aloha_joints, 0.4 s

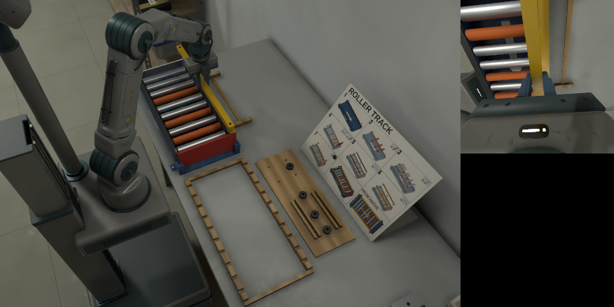R joints -31 21 4 106 -2 53 -55, 449 271 952, 1 0 -100, 100 2 1, 21. Torso joints 462. Base. Camera 86 -785 1967, 25 56 -79, 91 -41 0
[-0.549, 0.362, 0.075, 1.850, -0.036, 0.926, -0.954, 0.19, 0.462, 0.000, 0.000, 0.000]

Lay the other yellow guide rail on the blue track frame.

[-0.664, 0.209, 0.134, 2.076, -0.038, 0.859, -0.777, 0.09, 0.462, 0.000, 0.000, 0.000]
